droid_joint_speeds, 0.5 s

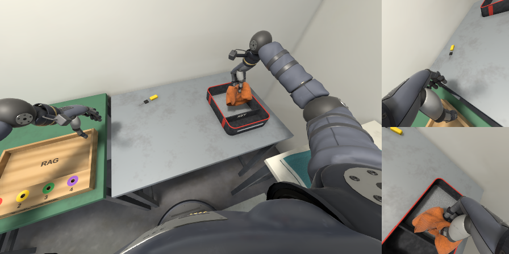R joints 60 48 -44 76 62 -92 11, 589 -380 157, -39 -3 -92, 92 8 -39, 7, tips 11 29 125, 22 51 126, 3 51 127, -13 48 122, -28 49 110. L joints 75 70 -82 110 73 -51 17, 532 289 152, -2 0 -100, -90 44 2, 70, tips 15 -5 125, 21 -89 125, 4 -89 125, -12 -90 121, -28 -91 109. Torso joints 707. Head -15 55. Camera 120 -19 607, 55 -15 -82, -26 -97 0

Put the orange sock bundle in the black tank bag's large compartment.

[-0.01, 0.02, 0.01, -0.05, 0.00, 0.02, -0.04, 1.00, 0.000, 0.000, 0.000, 0.000, 0.000, 0.000, 0.000, 0.000, 0.000, 0.000, 0.000, 0.000, 0.000, 0.000, 0.000, 0.00, 0.00, 0.00, 0.00, 0.00, 0.00, 0.00, 0.27, 0.000, 0.000, 0.000, 0.000, 0.000, 0.000, 0.000, 0.000, 0.000, 0.000, 0.000, 0.000, 0.000, 0.000, 0.000, 0.000, 0.00, 0.00]
